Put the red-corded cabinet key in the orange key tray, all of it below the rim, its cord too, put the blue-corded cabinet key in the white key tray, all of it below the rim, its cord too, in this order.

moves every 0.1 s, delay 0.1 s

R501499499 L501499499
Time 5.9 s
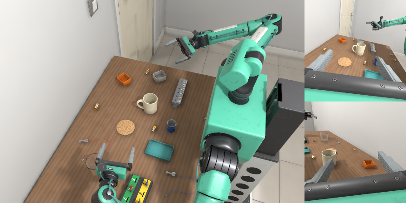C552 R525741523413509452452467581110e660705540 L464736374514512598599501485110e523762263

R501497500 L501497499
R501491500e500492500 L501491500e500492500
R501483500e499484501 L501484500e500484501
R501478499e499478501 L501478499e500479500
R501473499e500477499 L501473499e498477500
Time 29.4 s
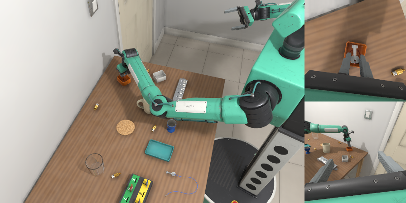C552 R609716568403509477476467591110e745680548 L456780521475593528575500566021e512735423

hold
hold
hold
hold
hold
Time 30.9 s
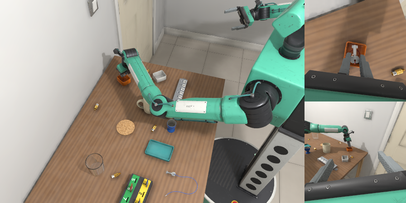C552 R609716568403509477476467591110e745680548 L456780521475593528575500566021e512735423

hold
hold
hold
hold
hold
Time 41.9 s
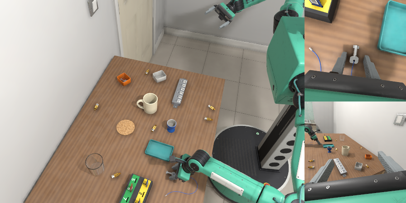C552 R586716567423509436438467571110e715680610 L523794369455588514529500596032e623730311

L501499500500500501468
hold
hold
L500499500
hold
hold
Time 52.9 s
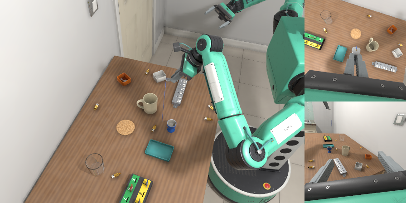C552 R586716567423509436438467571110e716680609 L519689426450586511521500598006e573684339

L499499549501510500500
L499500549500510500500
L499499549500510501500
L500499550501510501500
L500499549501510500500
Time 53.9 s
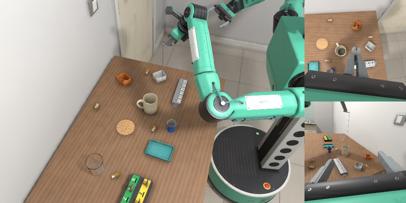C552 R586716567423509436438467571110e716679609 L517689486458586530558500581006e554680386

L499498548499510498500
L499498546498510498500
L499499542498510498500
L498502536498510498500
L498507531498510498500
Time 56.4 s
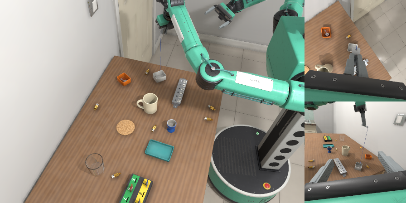C552 R586716567423509436438467571110e716679609 L514705523484593534589499546006e556682423

hold
hold
hold
hold
hold
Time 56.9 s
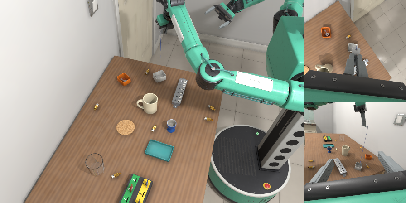C552 R586716567423509436438467571110e716679609 L514705523484593534589499546006e556682423

hold
hold
hold
hold
hold
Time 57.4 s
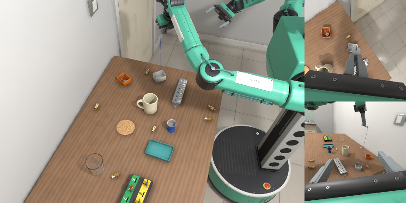C552 R586716567423509436438467571110e716679609 L514705523484593534589499546006e556682423

hold
hold
hold
hold
hold
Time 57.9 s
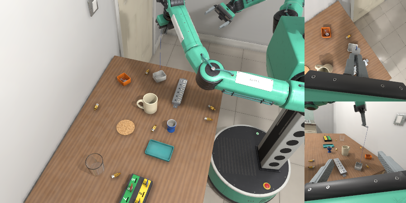C552 R586716567423509436438467571110e716679609 L514705523484593534589499546006e556682423

hold
hold
hold
hold
hold
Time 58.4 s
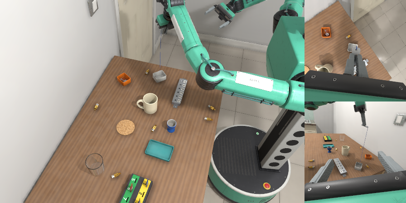C552 R586716567423509436438467571110e716679609 L514705523484593534589499546006e556682423

hold
hold
hold
L502509499499500501500
L504520500
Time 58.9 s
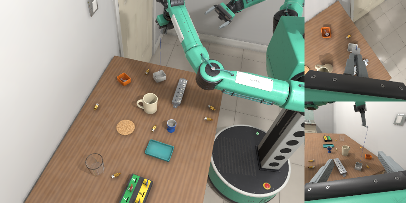C552 R586716567423509436438467571110e716679609 L514706523483593533589500546006e556683423

L510524497
L515523495
L511523506
L503523520
L488524518
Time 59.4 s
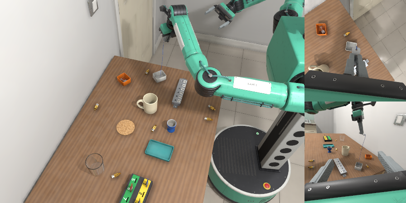C552 R586716566423509436438467571110e716679609 L518719526483593533589500546006e555690420

L475523505
L476523486
L486523472
L503523469
L520523477
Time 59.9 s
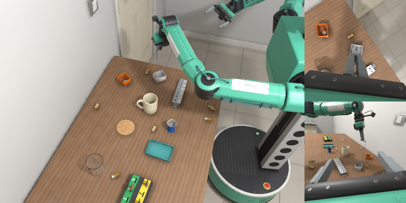C552 R586716567423509436437467571110e716679609 L510734520482593533589500546006e555698417

L529523494
L528523511e503518505
L515524524
L498524528
L482523519
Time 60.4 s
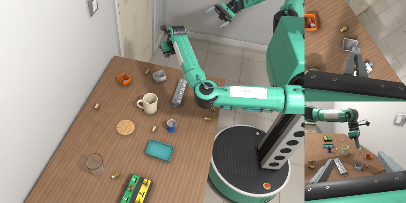C552 R586716567423509437438467571110e716680609 L518748527483593532589500546006e557706421

L473522505
L475522487
L484523473
L502524470
L519523476
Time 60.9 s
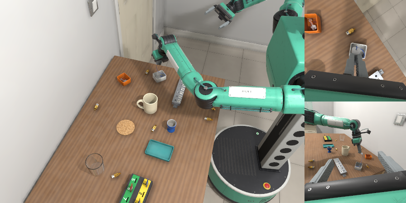C552 R586716567423509436438467571110e716679609 L509760522482593533589500546006e558711421

L527523493
L526523510
L514524521
L498524524
L485523515
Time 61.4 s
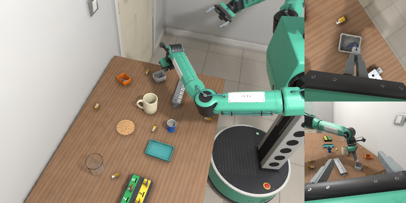C552 R586716567423509437438467571110e716680609 L518775526483593532589500546006e560720421

L480520504
L486512498
hold
hold
hold
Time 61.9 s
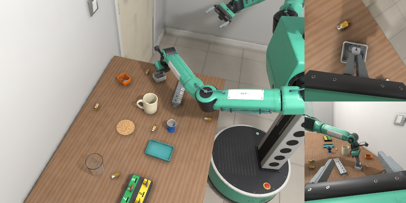C552 R586716567423509436438467571110e716679609 L512781527483593533589500546006e562722425

hold
hold
hold
hold
hold
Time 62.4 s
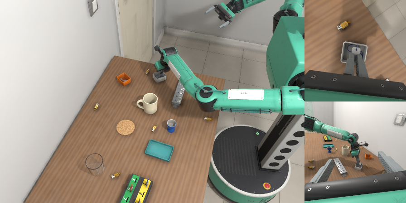C552 R586716567423509436438467571110e716679609 L512781528483593533589500546006e562722425

hold
hold
hold
hold
hold
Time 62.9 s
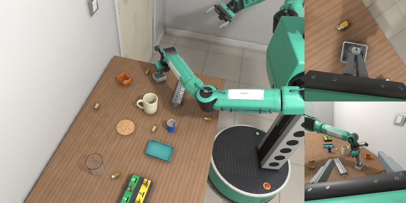C552 R586716567423509436438467571110e716679609 L512781528483593533589500546006e562722425

hold
hold
hold
hold
hold
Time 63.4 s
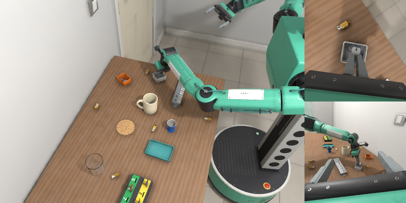C552 R586716567423509436438467571110e716679609 L512781527483593533589500546006e562722425

hold
hold
hold
L499502501
L498507502501501500500
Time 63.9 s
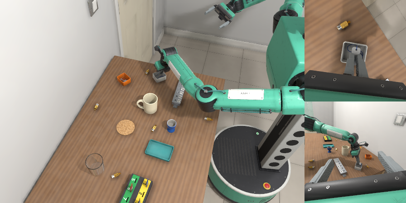C552 R586716567423509436438467571110e716679609 L512782528483593533589500546006e562722426

L499511501
L499513500
L500513499
L501513499
L501511499
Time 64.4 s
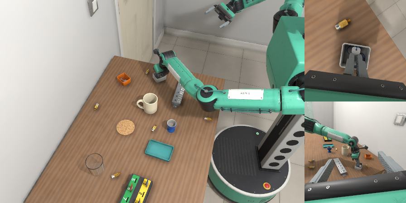C552 R586716567423509436438467571110e716679609 L511788528483593533589500545006e564725428

L501508499
L501504499
hold
hold
hold
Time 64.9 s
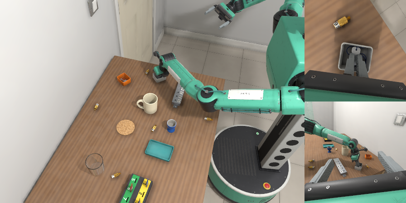C552 R586716567423509436438467571110e716679609 L511792528483593534589500545006e565727429

L501498499500500500510
hold
hold
hold
L502496498
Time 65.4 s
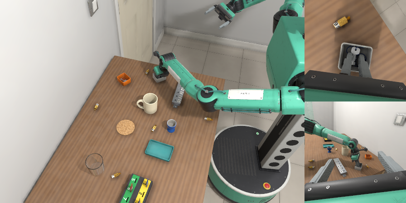C552 R586716567423509436438467571110e716679609 L511792528483593533589500545016e565727429

L503491496
L504483493
L504474491
L504465491500500500540
L505457492500500500540
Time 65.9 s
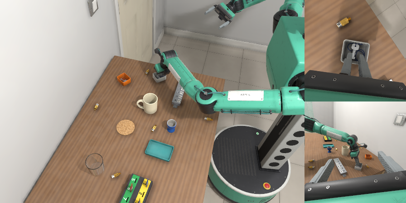C552 R586716567423509436438467571110e716680609 L512781525483593533589500546023e561722422

L505455492500500500537
L504458492
L503466494
L502477495
L502488497
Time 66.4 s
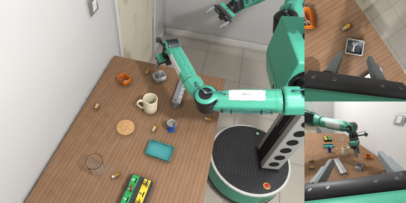C552 R586716567423509436438467571110e716680609 L514762522483593534589500546060e557714417

L502494499
L501498499
hold
hold
hold
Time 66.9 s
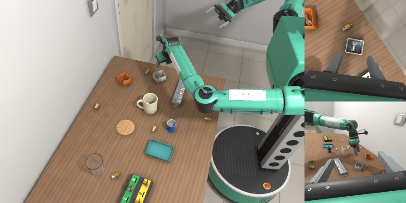C552 R586716567423509436438467571110e716680609 L514760522483593533589500545060e557712417

hold
hold
hold
hold
hold
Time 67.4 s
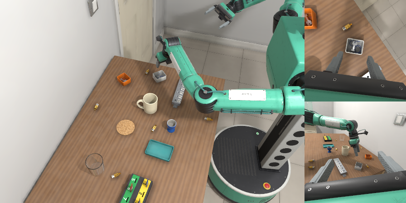C552 R586716567423509436438467571110e716679609 L514760522483593533589500545060e557712417

done
